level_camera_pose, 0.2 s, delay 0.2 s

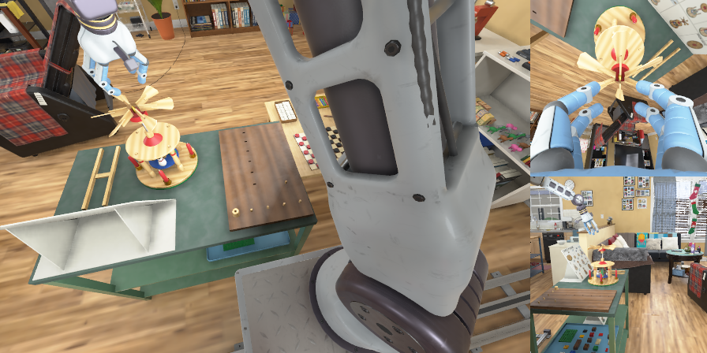R -356 294 500, -31 91 28, -66 1 -75, 50, tips 18 -33 147, 18 33 146, -18 33 147, -18 -33 146. Base. Camera 704, 0 82 57, 100 0 0
R411573375469591528434501425050t500500500i500500500m500500500r500500500 B500500500

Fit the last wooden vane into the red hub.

R412573374469591528434501425050m500501500
